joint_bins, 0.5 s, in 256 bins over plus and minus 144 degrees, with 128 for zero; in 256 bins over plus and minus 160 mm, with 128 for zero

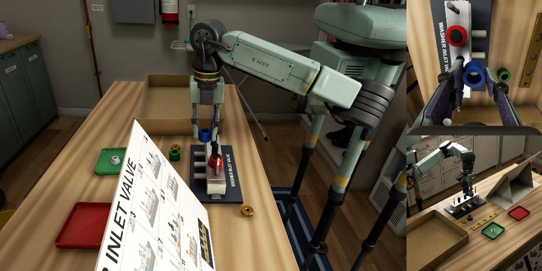R joints -87 110 69 102 65 105 67, 606 231 1022, -1 0 -100, 100 0 -1, 33. Torso joints 611. Base. Camera 638 844 1383, -4 -85 -52, -100 2 4

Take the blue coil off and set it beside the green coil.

137 124 138 122 135 122 129 60 128 128 128 128
